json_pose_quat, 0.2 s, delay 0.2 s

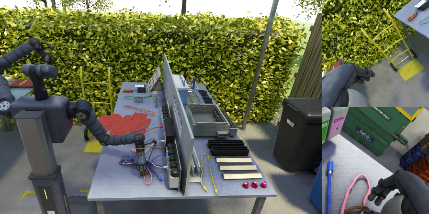R -67 -614 54, 0 -5 -100, -100 -1 0, 14, tips 15 32 124, 24 61 125, 6 61 125, -10 40 66, -22 39 60. L 530 143 589, 0 0 -100, -100 0 0, 96, tips 15 12 123, 21 -106 124, 4 -106 125, -13 -107 122, -28 -104 102. Base. Camera -1145 -632 1081, 89 -7 -45, -6 -100 4
{"right": {"position": [-0.067, -0.614, 0.054], "rotation": [0.017, 0.711, -0.703, 0.018], "gripper": 0.014, "thumb": [0.015, 0.032, 0.124], "index": [0.024, 0.061, 0.125], "middle": [0.006, 0.061, 0.125], "ring": [-0.010, 0.040, 0.066], "little": [-0.022, 0.039, 0.060]}, "left": {"position": [0.530, 0.143, 0.589], "rotation": [0.000, 0.707, -0.707, 0.000], "gripper": 0.096, "thumb": [0.015, 0.012, 0.123], "index": [0.021, -0.106, 0.124], "middle": [0.004, -0.106, 0.125], "ring": [-0.013, -0.107, 0.122], "little": [-0.028, -0.104, 0.102]}, "base": [0.000, 0.000, 0.000]}

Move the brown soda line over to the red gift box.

{"right": {"position": [-0.065, -0.624, 0.048], "rotation": [-0.006, 0.787, -0.617, 0.009], "ring": [-0.010, 0.040, 0.065], "little": [-0.021, 0.039, 0.060]}}
